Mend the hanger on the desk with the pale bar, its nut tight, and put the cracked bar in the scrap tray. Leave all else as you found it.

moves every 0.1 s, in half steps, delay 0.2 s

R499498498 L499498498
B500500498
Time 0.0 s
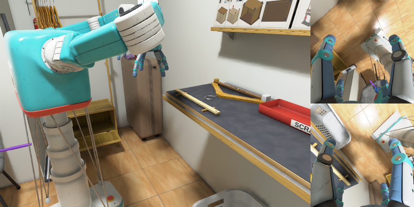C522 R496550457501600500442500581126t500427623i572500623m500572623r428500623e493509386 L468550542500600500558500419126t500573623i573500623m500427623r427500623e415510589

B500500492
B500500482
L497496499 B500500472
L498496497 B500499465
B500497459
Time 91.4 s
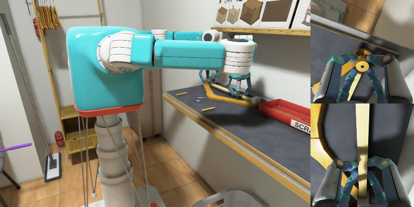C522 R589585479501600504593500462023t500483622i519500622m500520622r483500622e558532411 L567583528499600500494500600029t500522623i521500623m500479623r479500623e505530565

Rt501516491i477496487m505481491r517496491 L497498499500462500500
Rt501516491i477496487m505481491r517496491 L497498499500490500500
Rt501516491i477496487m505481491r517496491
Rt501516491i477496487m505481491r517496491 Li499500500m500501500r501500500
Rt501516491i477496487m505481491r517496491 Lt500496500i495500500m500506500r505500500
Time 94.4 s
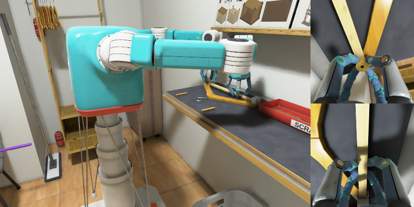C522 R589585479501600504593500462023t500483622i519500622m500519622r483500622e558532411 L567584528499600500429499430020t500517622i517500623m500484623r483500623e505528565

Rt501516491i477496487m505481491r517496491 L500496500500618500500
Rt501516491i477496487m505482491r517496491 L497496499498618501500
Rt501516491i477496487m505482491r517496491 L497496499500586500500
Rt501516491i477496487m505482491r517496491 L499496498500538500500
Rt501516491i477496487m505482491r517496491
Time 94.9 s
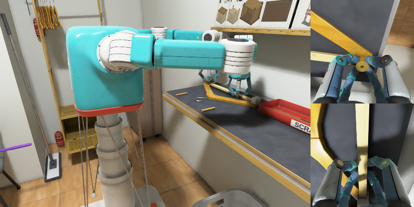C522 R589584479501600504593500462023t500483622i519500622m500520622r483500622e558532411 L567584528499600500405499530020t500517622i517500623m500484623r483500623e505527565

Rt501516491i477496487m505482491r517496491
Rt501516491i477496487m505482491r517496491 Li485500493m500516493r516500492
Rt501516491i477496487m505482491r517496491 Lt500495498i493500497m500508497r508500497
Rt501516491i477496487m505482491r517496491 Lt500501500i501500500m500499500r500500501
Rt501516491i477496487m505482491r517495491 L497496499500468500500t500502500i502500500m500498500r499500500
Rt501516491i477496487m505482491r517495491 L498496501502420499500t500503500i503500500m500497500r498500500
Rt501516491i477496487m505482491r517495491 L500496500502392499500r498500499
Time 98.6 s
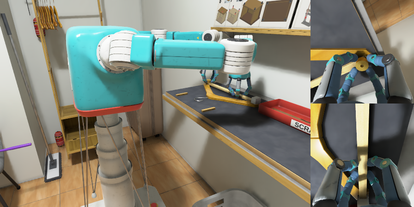C522 R589584479501600504593500462023t500483622i519500622m500520622r483500622e558532411 L567583528499600500437500577030t500522623i521500623m500479623r478500623e505530565

Rt501516491i478495487m505482491r517495491 L497498499500532500500t500496501m500506500r505500500
Rt501516490i478495487m505482491r517495491 L497498499500580500500i500500499m500501499r506500500
Rt501516490i478495487m505482491r517495491 L500498500500608500500t500498499i495500498m500506497r505500498
Rt501516491i478495487m505482491r517495491 L500498500500616500500t500493496i489500495m500513494r511500494
Rt501516491i478495487m505482491r517495491 L497498499499618498500t500492495i486500494m500514493r511500493
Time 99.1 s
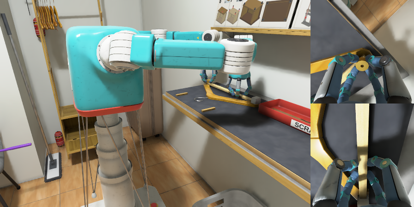C522 R589585479501600504593500462023t500483622i519500622m500520622r483500622e558532411 L567583528499600500482500598022t500518624i519500623m500482624r483500624e505530565

Rt501516491i478495487m505482491r517495491 L498496501497618499500t500493496m500513494r511500494
Rt501516491i478495487m505482491r517495491 L498496501498618501500i488500495
Rt501516491i478495487m505482491r517495491 L500496500500618500500
Rt501516491i478495487m505482491r517495491 L499496498499620498500
Rt501516491i477495487m505482491r517495491 L497496499499618498500
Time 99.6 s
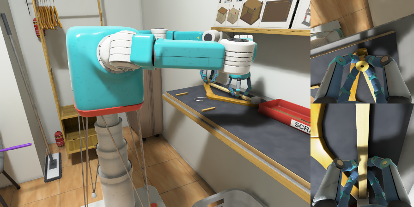C522 R589585479501600504593500462023t500483622i519500622m500520622r483500622e558532411 L567583528499600500573501568021t500517622i517500623m500483623r483500623e505529565

Rt501516491i477495487m505482491r517495491 L497496499499618498500
Rt501516491i477495487m505482491r517495491 L499496498500618500500t500492496i487500494m500514493r512500494
Rt501516491i478495487m505482491r517495491 L499496498498618501500e499504498
Rt501516491i477495487m505482491r517495491 L499496498497618499500
Rt501516491i477495487m505482491r517495491 L497496499497618499500i486500493r513500494
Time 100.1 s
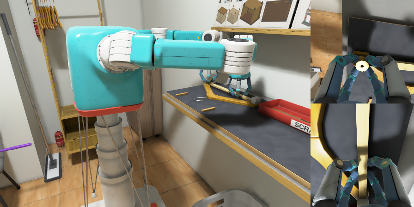C522 R589585479501600504593500462023t500483622i519500622m500520622r483500622e558532411 L567583528499600500594501465020t500517622i517500623m500484623r484500623e505528565

Rt501516491i477495487m505482491r517495491 L497496499499620498500t500492496m501515493
Rt501516491i478495487m505482491r517495491 L499496498500620500500t500491496
Rt501516491i478495487m505482491r517495491 L500496500500618500500i486500493r514500493
Rt501516491i477495487m506482491r517495491 L499496498500616500500i485500493m501516492
Rt501516491i477495487m506482491r517495491 L497496499497616499500
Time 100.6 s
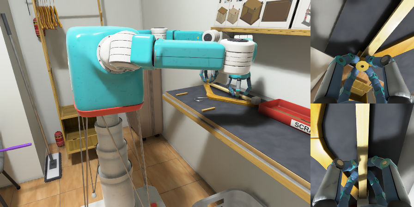C522 R589584479501600504593500462023t500483622i519500622m500520622r483500622e558532411 L567583528499600500509500400020t500517622i517500623m500484623r483500623e505528565

Rt501516491i477495487m506482491r517495491 L497496499497618499500m501516492r515500493
Rt501516491i478495487m506482491r517495491 L499498498500620500500t500490495r515500492
Rt501516491i478495487m506482491r517495491 L499496498500618500500i484500492m501517492
Rt501516491i477495487m506482491r517495491 L499496498498618501500m501517491
Rt501516491i477495487m506482491r516495491 L497496499498618501500
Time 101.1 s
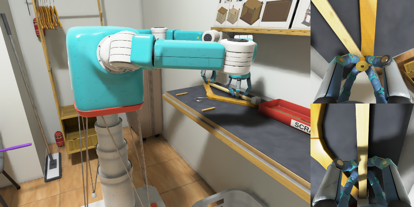C522 R589585479501600504593500462023t500483622i519500622m500520622r483500622e558532411 L567584528499600500415500448020t500517622i517500623m500484623r484500623e505527565

Rt501516491i477495487m506482491r516495491 L497496499500618500500
Rt501516491i478495487m506482491r516495492 L500496500499588498500
Rt501516491i478495487m506482491r516495492 L500496500500540500500
Rt501516491i478495487m506482491r516495492
Rt501516491i478495487m506482491r516495492 L497496499500500500500
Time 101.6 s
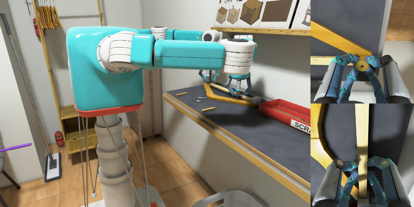C522 R589585479501600504593500462023t500483622i519500622m500520622r483500622e558532411 L567584529500600500407500538020t500517622i517500623m500484623r484500623e505527565

Rt501516491i478495487m506482491r516495492
Rt501516491i478495487m506482491r516495492 Li485500493m501516492r514500493
Rt501516491i478495487m506482491r516495492 Lt500495498i492500497m500508497r507500497
Rt501516491i478495487m506482491r516495492 L497496499500498500500t500501500i500500501m500500501r499500500
Rt501516491i478495487m506482491r516495492 L497496499500468500500t500502500i501500500m500499500r498500500
Rt501516491i478495487m506482491r516495492 L499496498500422500500t500503500i503500500m500498500r498500500
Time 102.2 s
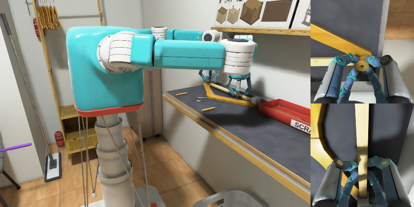C522 R589585479501600504593500462023t500483622i519500622m500520622r483500622e558532411 L567584528499600500408499539020t500517622i517500623m500484623r484500623e505527565

R497498499t501516491i478495487m506482491r516495492 L499498498503394501500i502500499m500498499
Rt501516491i478495487m506482491r516495492 L497498499503386501500e501508497
Rt501516492i478495487m506482491r516495492 L497496499500384500500t500499500
Rt501516492i477495487m506482491r516495492 L497498499500384500500
Rt501516491i478495487m506482491r516495492 L498498501502384499500
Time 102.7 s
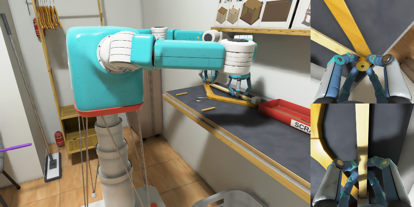C522 R589585479501600504593500462023t500483622i519500622m500520622r483500622e558532411 L567583528499600500405499469027t500521623i520500623m500481623r481500623e505528565

Rt501516491i478495487m506482491r516495492 L497498499502384499500t500501500m500498500r499500500
Rt501516491i478495487m506482491r516495492 L498496501500384500500t500501500
Rt501516491i478495487m506482491r516495492 L500496500500384500500i501500500r498500500
Rt501516491i478495487m506482491r516495492 L499498498501384502500
Rt501516491i478495487m506482491r516495492 L499498498501386502500t500501500
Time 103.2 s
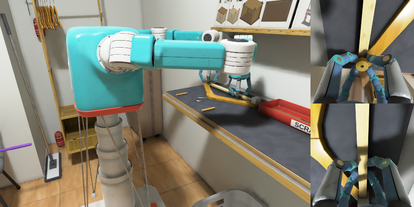C522 R589585479501600504593500462023t500483622i519500622m500520622r483500622e558532411 L567583529499600500495500400028t500521623i520500623m500479623r480500623e505528566

Rt501516491i478495487m506482491r516495492 L497496499502416499500
Rt501516491i478495487m506482491r516495492 L497496499502462499500
Rt501516491i478495487m506482491r516495492 L498496501500490500500
Rt501516491i478495487m506482491r516495492
Rt501516491i478495487m506482491r516495492 Lm500501500r501500500
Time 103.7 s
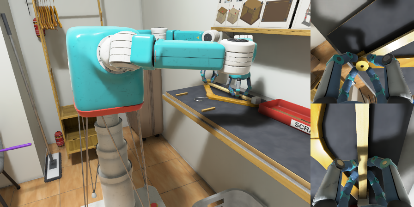C522 R589585479501600504593500462023t500483622i519500622m500520622r483500622e558532411 L567583528499600500561501421030t500522623i521500623m500478623r479500623e505528565

Rt501516491i478495487m506482491r516495492 L499498498t500496500i496500500m500505500r505500500
Rt501516491i478495487m506482491r516495492 L499498498500502500500
Rt501516491i478495487m506482491r516495492 L497498499500520500500t500496500i496500500m500505500r505500500
Rt501516491i478495487m506482491r516495492 L497498499500548500500t500496501i496500501m500501500r501500500
Rt501516491i478495487m506482491r516495492 L499498498500560500500t500499500i498500500m500503499r503500499
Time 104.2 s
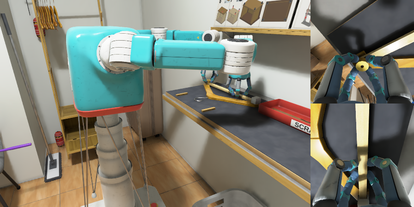C522 R589585479501600504593500462023t500483622i519500622m500520622r483500622e558532411 L567583528499600500560500420024t500518623i519500623m500481624r481500624e505528565

Rt501516491i478495487m506482491r516495492 L499498498500558500500t500491495i486500493m500516492r516500492
Rt501516491i478495487m506482491r516495492 L498498501499552498500t500483489i475500484m500527483r527500483
Rt501516491i478495487m506482491r516495492 L498496501499550498500t500485492i478500487m500524486r523500487
Rt501516491i478495487m506482491r516495492 L499496498500550500500t500486492
Rt501516491i478495487m506482491r516494492 L499496498500550500500
